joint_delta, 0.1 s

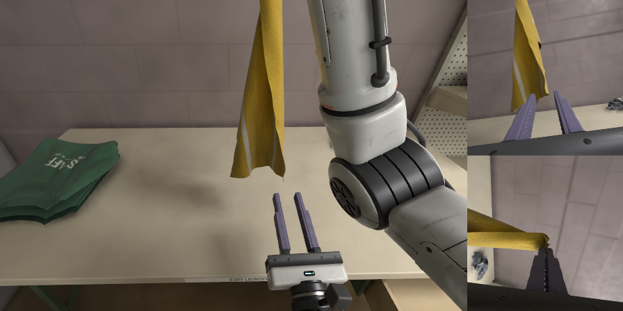R joints 87 -14 -23 87 -17 -104 -68, 622 -76 1403, 97 -15 -21, 21 0 98, 3. L joints 27 -12 -76 76 -82 -80 89, 515 -117 989, 96 6 28, 6 -100 0, 36. Torso joints 357. Base. Head 0 34. Camera 159 0 1345, 83 0 -56, 0 -100 0

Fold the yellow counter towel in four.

R500500500500500501500501 L504500504498503504500500 B500500500
